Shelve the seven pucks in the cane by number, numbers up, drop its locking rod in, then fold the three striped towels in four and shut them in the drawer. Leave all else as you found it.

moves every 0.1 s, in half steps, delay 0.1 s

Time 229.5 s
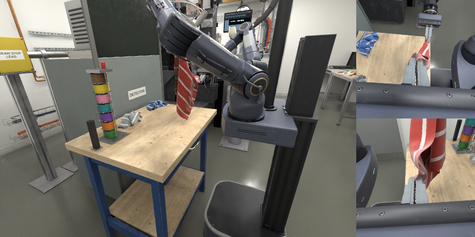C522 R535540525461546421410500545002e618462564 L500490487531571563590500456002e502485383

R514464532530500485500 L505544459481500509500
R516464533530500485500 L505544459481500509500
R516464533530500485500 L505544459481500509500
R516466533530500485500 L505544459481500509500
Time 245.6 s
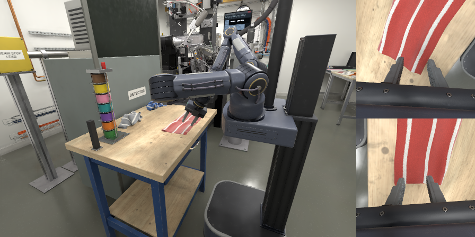C522 R537588541466594506407466513040e594473571 L510591469456587523589545497044e486525396

R456492489502472480500e453486468 L506500529505472488500
R460492488501472479500 L506500529507474490504
R460492488501472479500 L507500531507474490500
R460492488501472479500 L507500531507472490500
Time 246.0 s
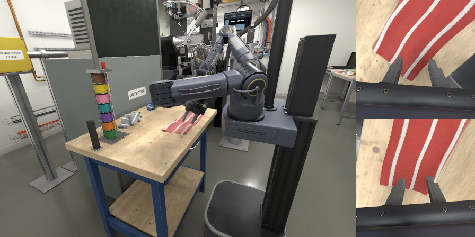C522 R527587538480598501402481493040e584470565 L511591476460590518591537518048e485531405

R463494487502474480500 L507502528505472491500
R463496485502472480504 L507500531507474490500
R465498482501472482500 L506500529507474490500
R468500479498470485500 L507500528507474490504
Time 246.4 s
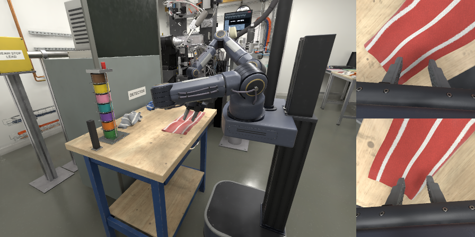C522 R518586536496600500404496473040e575477566 L512591483464592514588529538048e485536414

R471502476494470489500 L508500529507474490500e503508532
R473504476491470492503 L507500531507474490505
R473506473491468492500 L507500531507472490500e501496531
R475508471491468492503 L508500529505472488500e500486530
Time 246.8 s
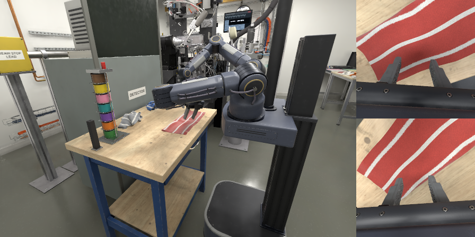C522 R512587531505600495413502451047e567484566 L513592490468594511580520556053e485538420

R479510470491468492500 L508500529505474488500e503492530
R479510470491468492503 L507500531507474490500e505510527
R477510468490468493500 L507500531507474490500
R478508471490470493500 L507500528507474490504
